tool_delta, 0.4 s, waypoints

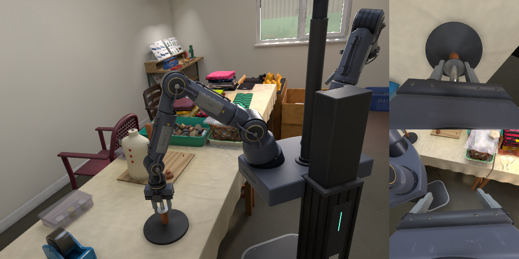R 672 409 1296, -69 73 3, 5 0 100, 110. L -208 725 827, 0 100 0, 100 0 -8, 47. Base. Camera 816, -4 41 91, 99 11 0

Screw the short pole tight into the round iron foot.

R500500500 L500500500501500601490 B500500499
